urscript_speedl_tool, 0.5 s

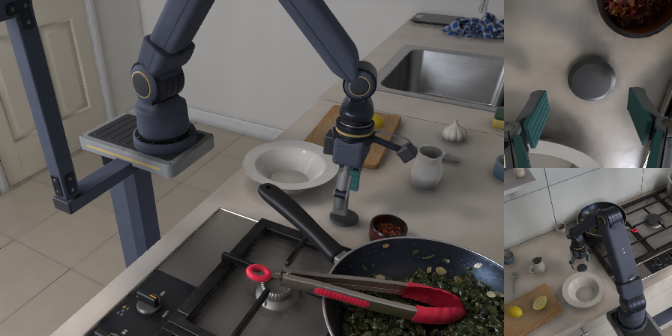R 169 485 682, 0 100 0, -42 0 -91, 74. Camera 526, -1 52 85, 100 1 0

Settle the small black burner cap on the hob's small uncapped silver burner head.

speedl(in_tool([0.002, 0.004, 0.025, 0.00, 0.00, 0.00]), a=5)
rq_move(73)
